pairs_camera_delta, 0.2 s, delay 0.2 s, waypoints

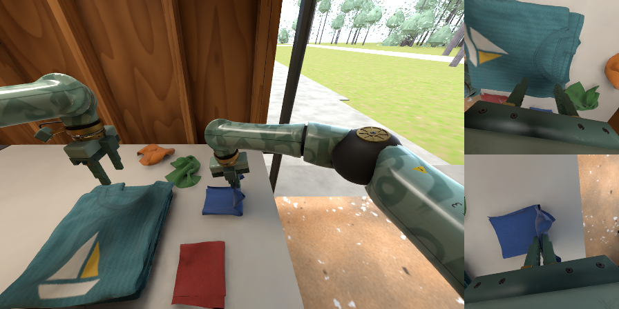R 10 100 553, 18 73 66, 98 -15 -11, 7. L -335 52 459, -1 81 59, 0 -59 81, 52. Base. Head 0 36. Camera 1319, 0 -81 -58

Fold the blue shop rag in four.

R: position x=-45 y=+20 z=+15 rotation rx=+3.7 ry=+2.6 rz=-4.9 grip=+1 | L: position x=+1 y=+0 z=-1 rotation rx=+0.3 ry=+0.2 rz=-0.3 | base forward=+0 left=+0 turn_left=+0.0
